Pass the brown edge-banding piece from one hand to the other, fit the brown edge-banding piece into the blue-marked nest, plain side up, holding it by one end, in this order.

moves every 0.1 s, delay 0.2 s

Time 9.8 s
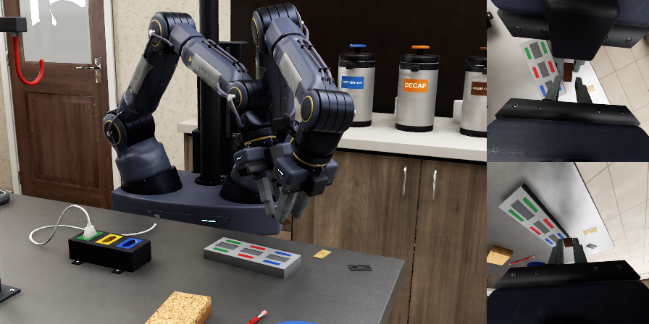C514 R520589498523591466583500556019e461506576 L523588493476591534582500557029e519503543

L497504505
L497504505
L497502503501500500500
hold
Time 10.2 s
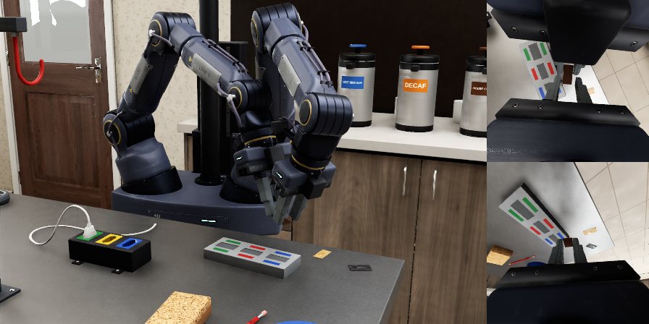C514 R520589498523591466583500556019e461506576 L522590494476591535582500557029e519503543

hold
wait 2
L500499502499500500497
hold
L499499501500500500500
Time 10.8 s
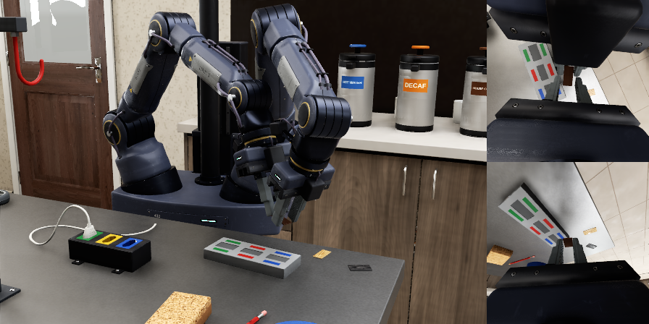C514 R520589498523591466583500556019e461506576 L522590495476590535582499557029e519503542

L499499501500500500497
hold
L499499501500500500497
L499499501
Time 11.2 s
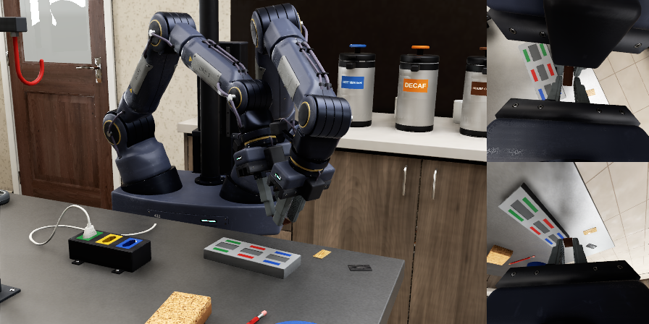C514 R520589498523591466583500556019e461506576 L522590495476591535582500557023e519503543

L499499501500500500497
hold
hold
R499499501500500500511
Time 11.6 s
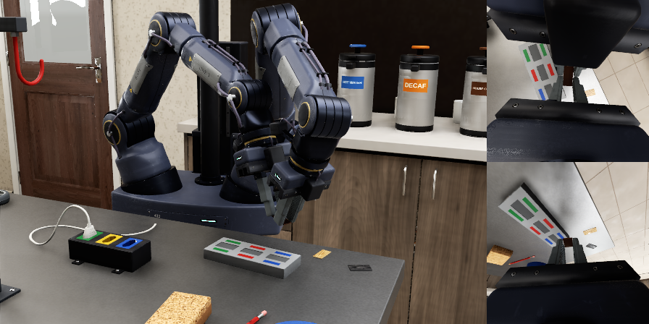C514 R520589498523591466583500556019e461506576 L522590495476590535582500557019e519503543

hold
hold
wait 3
R498497504
R496494507
